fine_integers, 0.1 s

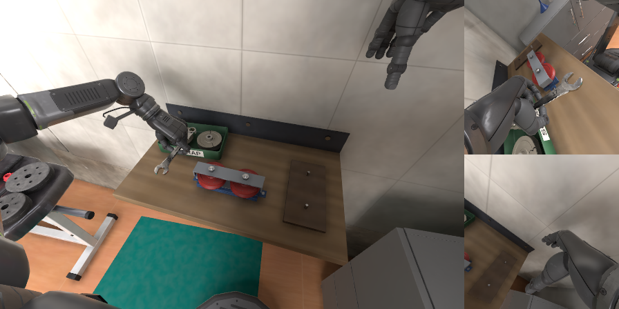R 473 -160 1264, 0 0 -100, 100 0 0, 96, tips 15 -12 123, 21 106 124, 4 106 125, -13 107 122, -28 104 102. L 459 278 958, 2 -2 -100, 10 100 -1, 5, tips 17 -32 106, 18 -60 108, 6 -45 63, -10 -42 56, -22 -41 51. Base. Head 14 46. Camera 82 -1 1413, 66 18 -73, 24 -97 -2
47310,-16016,126360,22218,22205,29,9600,1494,-1203,12306,2111,10565,12424,395,10634,12532,-1255,10669,12162,-2815,10436,10223,45933,27781,95796,1494,31157,-235,513,1744,-3229,10632,1808,-6004,10776,641,-4480,6267,-970,-4174,5638,-2157,-4095,5141,0,0,0,2445,8015

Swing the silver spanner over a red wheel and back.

47277,-15989,126372,22210,22203,22,9600,1492,-1201,12307,2112,10562,12425,393,10631,12533,-1256,10666,12164,-2816,10434,10224,49070,24160,96382,-368,31403,-219,0,1737,-3709,10346,1923,-5361,10463,643,-4485,6259,-1071,-4371,5539,-2157,-4194,5042,-5,1,-2,2445,8009
